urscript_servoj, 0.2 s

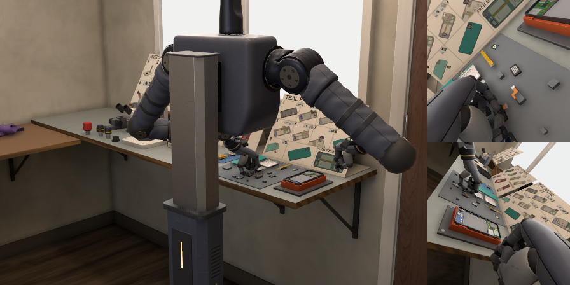R joints 11 53 -34 111 87 -41 -47, 436 -156 922, 13 30 -95, 39 86 32, 0, tips 21 44 80, 18 48 125, 6 43 74, -10 40 66, -22 39 60. L joints -4 43 -30 115 15 -52 32, 422 220 824, 3 -1 -100, -97 24 -3, 0, tips 17 -37 106, 18 -57 107, 6 -43 74, -10 -40 66, -21 -39 60. Torso joints 800. Base. Camera -1155 -1012 1479, 72 65 -25, 67 -75 -1
servoj([0.2005, 0.9313, -0.5974, 1.9345, 1.5231, -0.7203, -0.8243]) # right
rq_move(255) # right
set_thumb([0.021, 0.044, 0.080]) # right
set_index([0.018, 0.048, 0.125]) # right
set_middle([0.006, 0.043, 0.074]) # right
set_ring([-0.010, 0.040, 0.066]) # right
set_little([-0.022, 0.039, 0.060]) # right
servoj([-0.0691, 0.7580, -0.5298, 2.0023, 0.2555, -0.9034, 0.5569]) # left
rq_move(255) # left
set_thumb([0.017, -0.037, 0.106]) # left
set_index([0.018, -0.057, 0.107]) # left
set_middle([0.006, -0.043, 0.074]) # left
set_ring([-0.010, -0.040, 0.066]) # left
set_little([-0.021, -0.039, 0.060]) # left
set_torso([0.800])
set_base([0.000, 0.000, 0.0000])

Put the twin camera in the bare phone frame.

servoj([0.2022, 0.9302, -0.5982, 1.9336, 1.5220, -0.7215, -0.8230]) # right
servoj([-0.0796, 0.7409, -0.5358, 2.0142, 0.2299, -0.9172, 0.5658]) # left
set_thumb([0.017, -0.036, 0.106]) # left
set_index([0.018, -0.058, 0.108]) # left
set_middle([0.006, -0.043, 0.075]) # left
set_little([-0.021, -0.039, 0.059]) # left
set_base([0.000, 0.000, -0.0002])
